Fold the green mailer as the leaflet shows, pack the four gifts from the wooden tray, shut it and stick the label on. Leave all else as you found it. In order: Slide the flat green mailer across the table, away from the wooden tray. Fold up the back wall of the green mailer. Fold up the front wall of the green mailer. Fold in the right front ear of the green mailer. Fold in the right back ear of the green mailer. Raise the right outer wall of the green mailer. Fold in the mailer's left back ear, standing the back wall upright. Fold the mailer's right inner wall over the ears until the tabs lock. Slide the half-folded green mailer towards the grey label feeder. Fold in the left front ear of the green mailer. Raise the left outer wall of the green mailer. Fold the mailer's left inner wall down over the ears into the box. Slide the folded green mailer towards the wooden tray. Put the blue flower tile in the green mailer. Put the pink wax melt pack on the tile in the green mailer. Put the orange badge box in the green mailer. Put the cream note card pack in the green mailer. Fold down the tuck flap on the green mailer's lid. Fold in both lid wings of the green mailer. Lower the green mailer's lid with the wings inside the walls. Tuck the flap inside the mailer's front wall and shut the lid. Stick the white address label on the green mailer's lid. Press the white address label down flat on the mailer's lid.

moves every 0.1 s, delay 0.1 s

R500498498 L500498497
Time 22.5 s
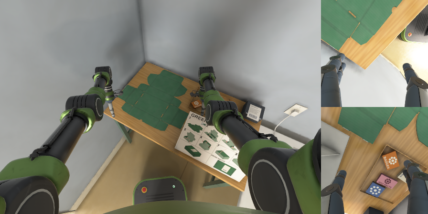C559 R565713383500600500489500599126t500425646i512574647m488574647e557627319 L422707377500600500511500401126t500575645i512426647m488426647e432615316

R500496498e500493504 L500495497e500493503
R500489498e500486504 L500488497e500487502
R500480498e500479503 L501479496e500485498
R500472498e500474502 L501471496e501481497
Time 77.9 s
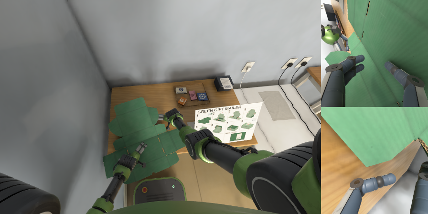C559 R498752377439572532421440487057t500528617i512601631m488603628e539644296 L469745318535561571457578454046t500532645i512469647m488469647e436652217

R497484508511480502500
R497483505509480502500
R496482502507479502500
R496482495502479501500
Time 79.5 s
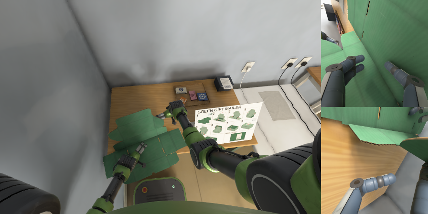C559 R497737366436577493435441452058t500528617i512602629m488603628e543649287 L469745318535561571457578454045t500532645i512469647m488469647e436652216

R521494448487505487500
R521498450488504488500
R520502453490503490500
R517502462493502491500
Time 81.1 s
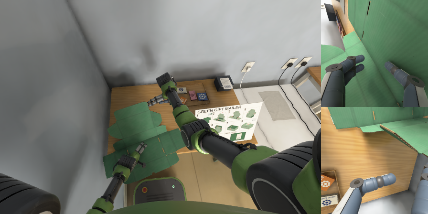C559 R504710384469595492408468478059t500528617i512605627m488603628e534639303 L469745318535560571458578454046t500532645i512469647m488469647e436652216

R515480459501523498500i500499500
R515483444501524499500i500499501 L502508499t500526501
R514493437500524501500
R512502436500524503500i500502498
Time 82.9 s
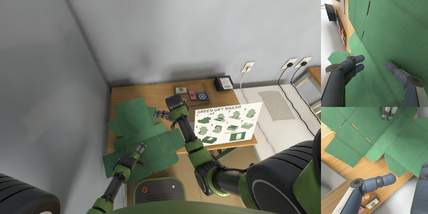C559 R513707349467593514412465531058t500528617i512602630m488603628e548655267 L469745319535560572458579455046t500533646i512469647m488469647e436652217

hold
R502509508501508502500t500470522i500451518m500450520 L503509501
R503519515503516503500t500431529i500442517m500441519 L504509502t500524501
R505527521503522504500t500432525 L507509504
R506529523504524505500m500476501 L510509507
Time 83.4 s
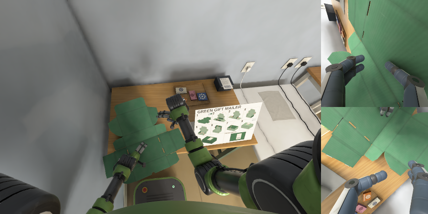C559 R513708350467593516413463534049t500516628i512581643m488582641e548655268 L469745319535560572458578455047t500533646i512469647m488469647e436652217

R506529523504524505500t500479500 L511509508
R506529523504524505500 L511509509
R505529523504524505500 L510509508
R505530523504524505500 L509509508
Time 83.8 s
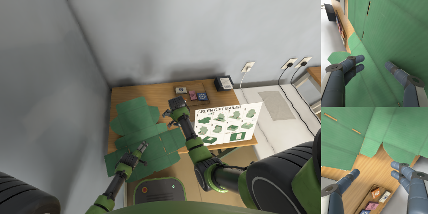C559 R515717358468590529428457554071t500457646i512545647m488545647e547654270 L471745320535561571457578454046t500533646i512469647m488469647e436653220

R505530523504524505500t500499500 L508509506
R505530522503523505500 L506509505
R504533518503520505500
R504536514502515504500 L503508502
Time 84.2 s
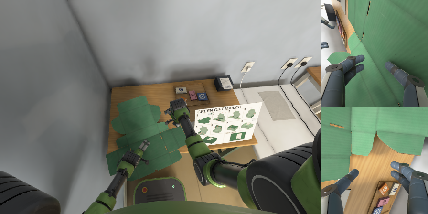C559 R517728366474587543451450571073t500455645i512544647m488545647e547653275 L474745322535561571457578454046t500533646i512469647m488469647e436653222

R503537508502509502500 L503507502
R503534504 L503506502
R501524501 L502505501t500523501
R501513500 L502505501
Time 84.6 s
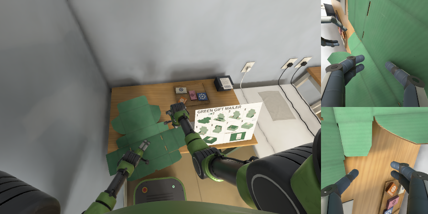C559 R517740370477585548462447576073t500455645i512544647m488545647e546652280 L474745322535561571457578454047t500533646i512469647m488469647e436653222

hold
Lt500520501
Lt500520500
Lt500519500
Lt500518500
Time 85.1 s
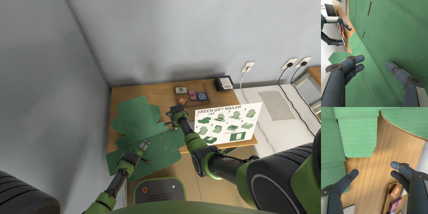C559 R518744370478585548463447576073t500455645i512544647m488545647e545651281 L474744322535561571458578454049t500535646i512469647m488469647e436653221

hold
R500502499 Lt500517501
R498505499 Lt500516501
R498507498
R499506498 Lt500515501
R501506496
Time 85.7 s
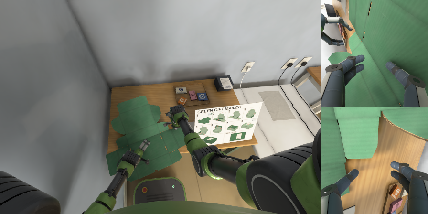C559 R517745369478585548463447576073t500455645i512544647m488545647e545651281 L474745322535561571458578454049t500535646i512469647m488469647e436653221

R502505495 Lt500514501
R503505494
R503505494 Lt500514501
R504504493499501500500 Lt500513501
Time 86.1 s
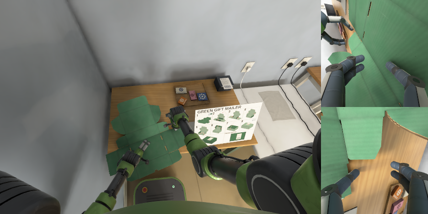C559 R517746368478585548462447576071t500457645i512544647m488545647e545651281 L474745322535561571458578454048t500535646i512469647m488469647e436653221

R506504492499503500500t500494501
R509503489500505500500t500493501
R511504486500506500500t500492501 Lt500512502
R513504483500508500500t500490501
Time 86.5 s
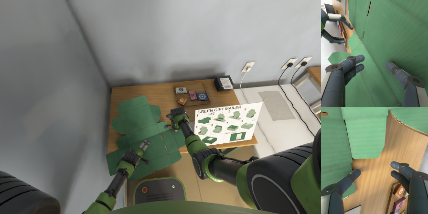C559 R519746366479585549464447577068t500460645i512544647m488545647e546652278 L474745322535561571458578454048t500534645i512469647m488469647e436653221

R515504481500509501500t500488500
R515505479499510501500t500487500
R514505478499510500500t500486500 Lt500513501
R513505477499509500500t500484500
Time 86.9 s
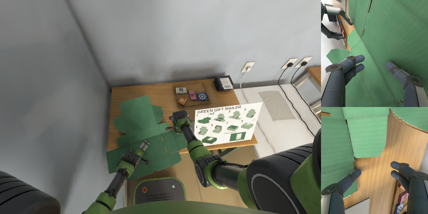C559 R522746362482584551471446579067t500461646i512544647m488545647e548654272 L474745322535561571458578454047t500533646i512469647m488469647e436653221

R512505477499509500500t500483499
R511505478499509500500t500482499
R510505480499508500500t500481499 Lt500512501
R508505482499507500500t500481499
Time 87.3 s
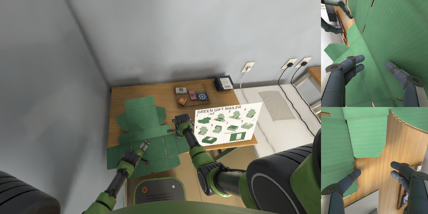C559 R527746356489584552481446582068t500460646i512544647m488545647e550655265 L474745322536560571458578454047t500533646i512469647m488469647e436653221

R507505484499506500500t500480498
R505505486t500480498
R504505488500503500500t500480498
R503506491t500480498
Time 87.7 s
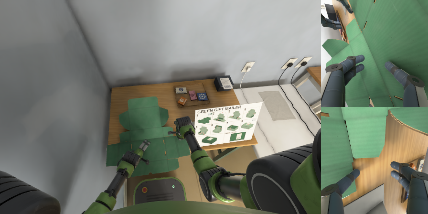C559 R529746352492585553486447583070t500457645i512544647m488545647e551655261 L474745322536560571458578454046t500532646i512469647m488469647e436653221

Rt500480498
R502506493499501500500
Rt500480498
hold
